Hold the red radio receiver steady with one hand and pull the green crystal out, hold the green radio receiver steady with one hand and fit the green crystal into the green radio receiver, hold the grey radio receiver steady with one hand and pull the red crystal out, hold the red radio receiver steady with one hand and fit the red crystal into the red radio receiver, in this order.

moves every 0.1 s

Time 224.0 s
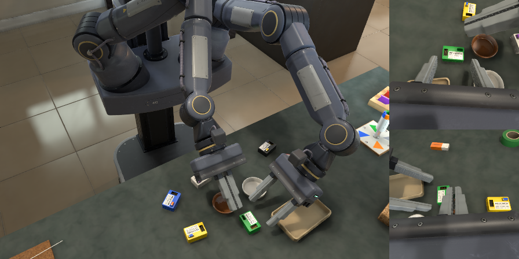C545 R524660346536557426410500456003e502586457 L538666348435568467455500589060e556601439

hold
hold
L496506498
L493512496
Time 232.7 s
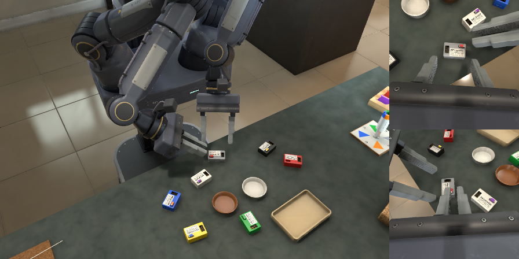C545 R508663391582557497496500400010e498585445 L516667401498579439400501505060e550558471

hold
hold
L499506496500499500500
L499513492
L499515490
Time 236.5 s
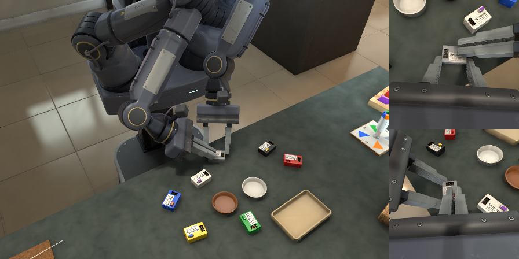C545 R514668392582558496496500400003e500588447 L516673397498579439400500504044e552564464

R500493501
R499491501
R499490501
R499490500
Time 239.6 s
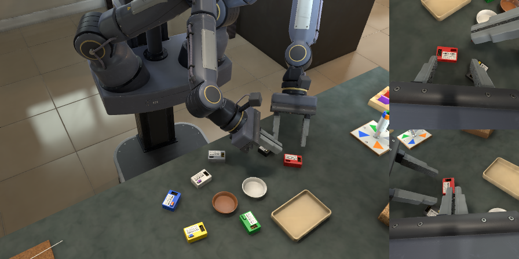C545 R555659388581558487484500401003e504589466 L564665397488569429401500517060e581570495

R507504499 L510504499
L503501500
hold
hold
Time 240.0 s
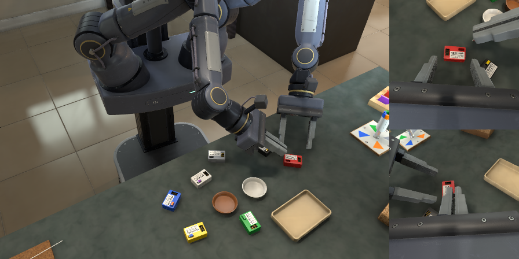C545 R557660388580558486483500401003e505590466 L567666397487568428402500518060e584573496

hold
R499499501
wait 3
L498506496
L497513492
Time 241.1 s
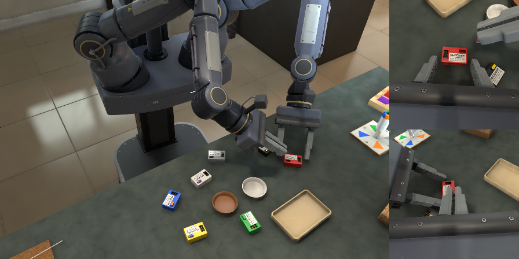C545 R557660388580558486483500401003e505590466 L566672393487569428402500517060e586578490

hold
hold
R505501501 L498499501500500500460
R512504502 L498499501500500500460
R514505503 L499499500500499500460
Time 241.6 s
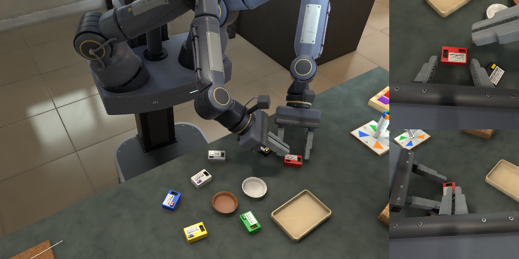C545 R560661388580558486483500401003e505591466 L566672393487569428402500517060e586578490

R510504502
R505504501e503507501 L499499500500500500460
R501506501e503507500 L499499501500500500460
R500506501500500499500e503507500 L499499501500500500490
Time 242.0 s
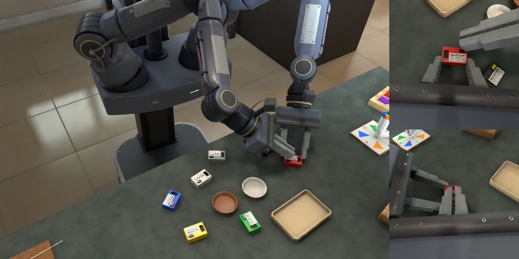C545 R563664389580558486483500401003e506593466 L566672393488569428401500517044e586578490

R499505500 L499499501500500500490
R499504500 L499500500500500500490
R499502500
hold
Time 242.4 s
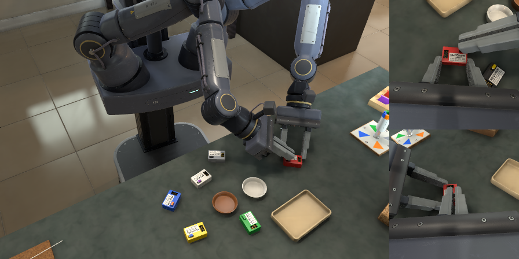C545 R563666389581557486483500402003e507595465 L566672393488569428401500517044e586578490

hold
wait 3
R499500501
R499501501
R499503501
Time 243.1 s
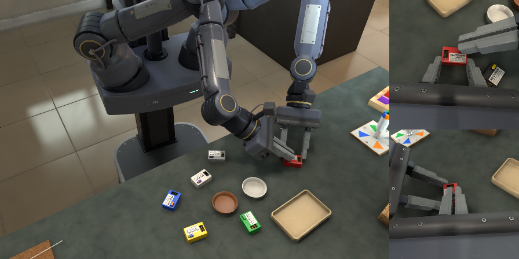C545 R563666389581557486483500401003e507595465 L566672393488568428401500517044e586578490

R499503500
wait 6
R498500500
hold
hold
R499501500
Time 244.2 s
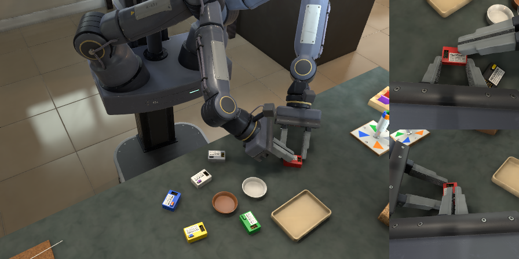C545 R563667389581557486483500401003e507595465 L566672393488569428401500517044e586578490

R499502499
R499503499
R499505500
R499506500
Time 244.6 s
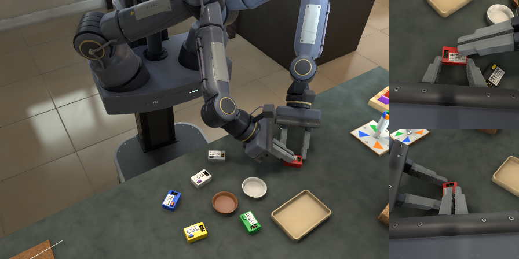C545 R563668389581557486483500401003e507596465 L566672393488569428401500517044e586578490

R498507500
hold
hold
R499501500
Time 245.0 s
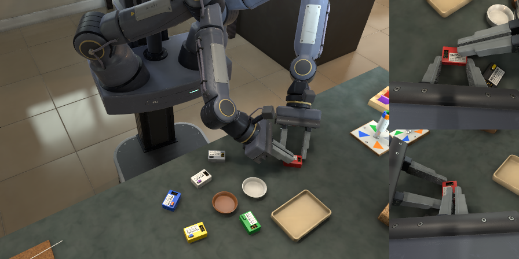C545 R563669389581556486483500401003e507596464 L566672393488569428401500517044e586578490

R499500500
R499499500
hold
hold
R498499500499500500510 L499500501500500500516
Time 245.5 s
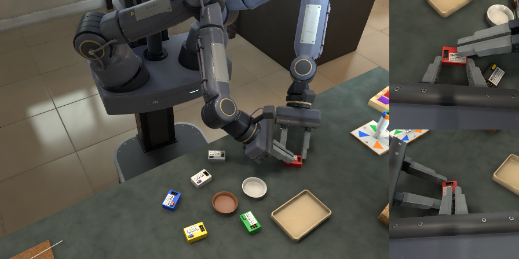C545 R563669389581557486483500401003e507596464 L566672393488569428401500517044e586578490

R498499500499500500507
hold
hold
L499499500
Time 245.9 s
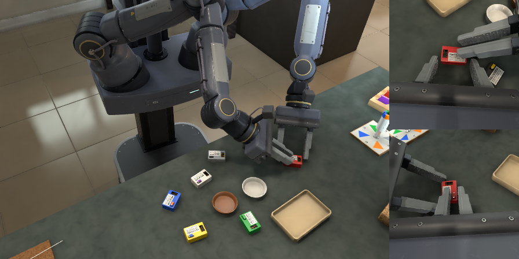C545 R563669389581557486483499401013e507596465 L566673393487568428401500517060e586578491

hold
R499494501 L500494502
R499484501e497492504 L500484506
R493472501e494485506 L500472512
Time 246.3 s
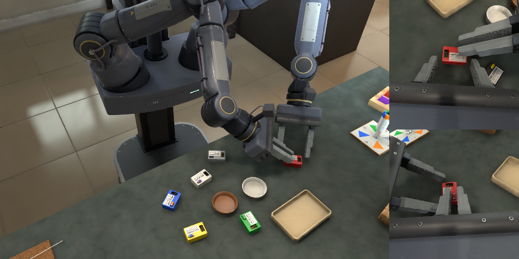C545 R563666389581557486483499401010e507594465 L567670394488569428401500517060e585576492

R483465503e491478508 L501462518
R474465505e488475509 L502458522
R471467505e487475508 L502459524
R473476504e489481506 L502470522
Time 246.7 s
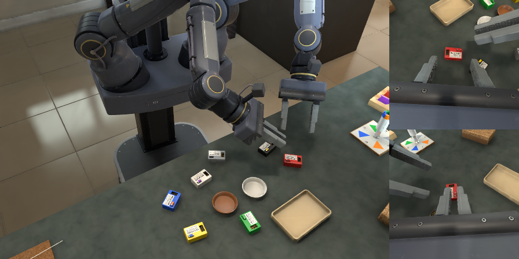C545 R554652390581557485483499402010e502585469 L568654403488568428401500517060e575562504

R479490503e494490502 L502485518
R486500502e498497500 L501496512
hold
hold
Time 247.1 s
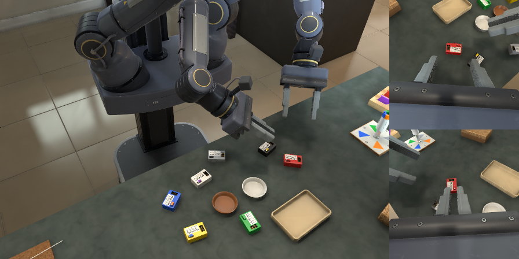C545 R548650391581557486483499401010e500582470 L569650408488568428401500517060e572559510

hold
hold
hold
hold
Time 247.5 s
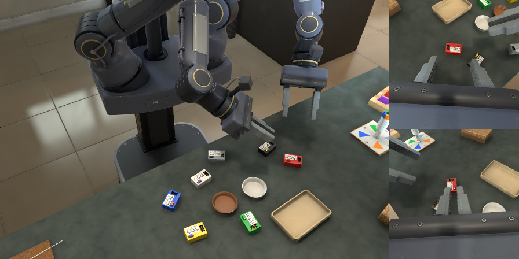C545 R548650391581557486483499401010e500582470 L569650408488569428401500517060e572559509

hold
hold
hold
hold
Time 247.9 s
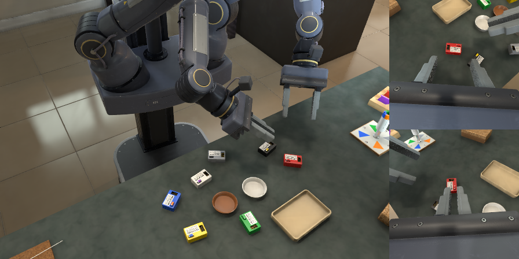C545 R548650391581557486483499401010e500582470 L569650408488569428401500517060e572559509

done
